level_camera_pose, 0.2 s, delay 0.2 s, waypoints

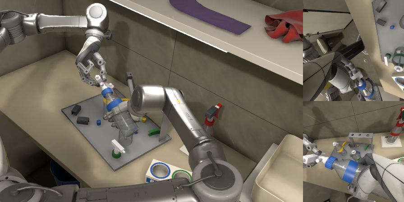R -64 723 790, -79 60 11, 53 57 63, 15, tips 15 28 131, 24 65 133, 6 52 131, -12 57 128. L -114 649 892, 54 43 -72, 80 -53 29, 10, tips 16 -37 134, 26 -64 135, 7 -62 135, -11 -47 60. Base. Camera 976, 6 63 78, 99 -10 0
R484681447421560511553557563015t500500500i500500500m500500500r500500500 L471662473554543428580447529010t500500500i500500500m500500500r500500500 B500500500

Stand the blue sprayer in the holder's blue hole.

R484681448420560511552558562021t499496500i499506501m500507501r500507501 L471662473554544428580447528000t494480494i497515495m499507497r500501500
